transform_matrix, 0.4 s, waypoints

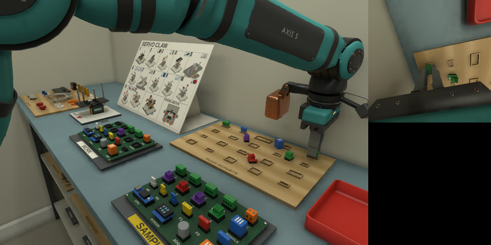R 818 -388 31, 7 -2 -100, -97 21 -7, 12. Camera 216 -405 313, 77 52 -38, 56 -83 0
matrix: -0.213 -0.974 0.072 0.818 -0.977 0.212 -0.016 -0.388 0.000 -0.074 -0.997 0.031; gripper: 0.012

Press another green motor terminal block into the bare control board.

matrix: -0.213 -0.975 0.072 0.818 -0.977 0.212 -0.017 -0.388 0.002 -0.074 -0.997 0.045; gripper: 0.000
